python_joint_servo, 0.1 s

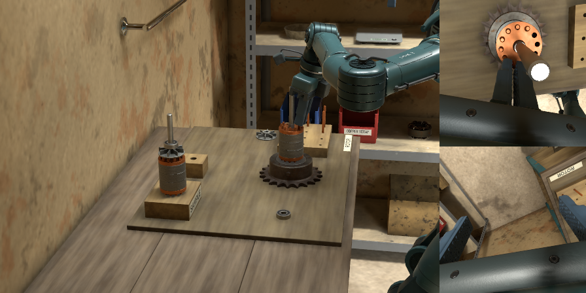R joints 148 54 -108 123 -46 98 -113, 290 -202 1195, 0 0 -100, 0 100 0, 110. L joints 81 69 -79 130 -101 86 55, 389 257 986, 23 -2 -97, -9 -100 0, 4. Torso joints 409. Base. Camera -180 1789 1579, 42 -82 -38, -89 -45 -2
right.servo_j([2.580, 0.940, -1.883, 2.151, -0.808, 1.705, -1.973])
right.gripper.move(0.110)
left.servo_j([1.417, 1.210, -1.382, 2.270, -1.771, 1.507, 0.962])
left.gripper.move(0.004)
torso.move(0.409)
base.move(0.000, 0.000, 0.000)

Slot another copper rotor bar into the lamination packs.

left.servo_j([1.403, 1.211, -1.389, 2.270, -1.789, 1.494, 0.964])
left.gripper.move(0.000)
